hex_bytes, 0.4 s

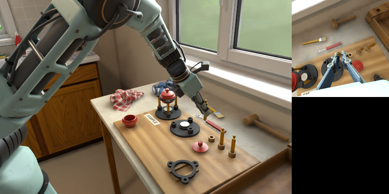R 191 400 698, 49 85 18, 35 0 -94, 11. Camera 529, -3 42 90, 100 8 0

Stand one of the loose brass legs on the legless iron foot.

76D4B08A39667EF5C8FFF
